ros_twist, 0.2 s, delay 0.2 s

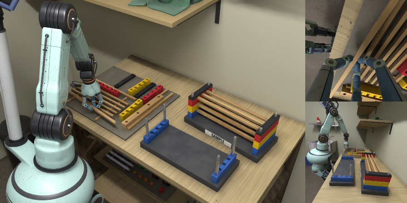R 269 177 60, 1 0 -100, 100 -6 1, 10, tips 0 -17 147, 9 7 146, -8 7 146. Base. Camera -426 -884 1033, 57 55 -61, 67 -74 -4

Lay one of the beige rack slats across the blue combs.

twist: {linear: {x: 0.000, y: 0.000, z: 0.006}, angular: {x: 0.00, y: 0.00, z: 0.00}}
gripper: {position: 0.000}
thumb: {thumb_x: 0.000, thumb_y: 0.000, thumb_z: 0.000}
index: {index_x: 0.000, index_y: 0.000, index_z: 0.000}
middle: {middle_x: 0.000, middle_y: 0.000, middle_z: 0.000}
cmd_vel: {linear: {x: 0.000, y: 0.000}, angular: {z: 0.00}}
